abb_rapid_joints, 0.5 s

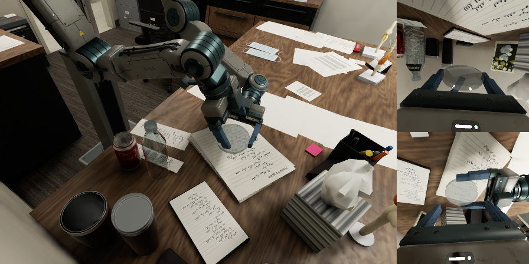R joints 21 -9 90 4 -89 -1, 655 -129 187, 36 22 -91, -10 98 20, 107. L joints 33 -12 37 73 -71 -107, 655 -117 137, 10 -98 -20, 100 10 0, 91. Torso joints 903. Camera 772 -517 566, -35 61 -72, 85 52 2
T_ROB_R: MoveAbsJ [20.7,-8.7,89.7,4.1,-88.6,-1.4], vmax, fine, tool0;
T_ROB_R: g_MoveTo 107.2;
T_ROB_L: MoveAbsJ [33.0,-12.5,36.7,73.3,-71.0,-107.1], vmax, fine, tool0;
T_ROB_L: g_MoveTo 91.2;
Set_torso [902.9];

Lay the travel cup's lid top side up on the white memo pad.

T_ROB_R: MoveAbsJ [19.5,-8.9,84.8,3.8,-82.5,-2.0], vmax, fine, tool0;
T_ROB_L: g_MoveTo 70.0;
